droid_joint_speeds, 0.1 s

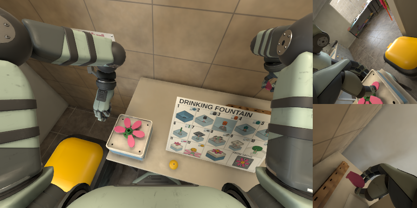R joints 129 6 -18 79 41 -48 67, 493 -480 257, 1 0 -100, -42 -91 -1, 23, tips 12 22 104, 20 58 105, 5 55 104, -8 36 48. L joints 131 9 33 99 68 -65 134, 388 199 230, 1 0 -100, 96 -28 0, 34, tips 12 -16 105, 20 -63 105, 6 -63 105, -9 -34 55. Torso joints 782. Base. Head 0 57. Camera 125 -1 702, 54 0 -84, 0 -100 0

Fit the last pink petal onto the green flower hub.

[0.51, -0.38, -0.02, 0.47, 0.07, -0.38, 0.23, 0.90, 0.000, 0.000, 0.000, 0.000, 0.000, 0.000, 0.000, 0.000, 0.000, 0.000, 0.000, 0.000, 0.00, 0.01, 0.00, 0.01, 0.00, 0.01, 0.00, 0.58, 0.000, 0.000, 0.000, 0.000, 0.000, 0.000, 0.000, 0.000, 0.000, 0.000, 0.000, 0.000, 0.001, 0.000, 0.000, 0.00, 0.00, 0.00]
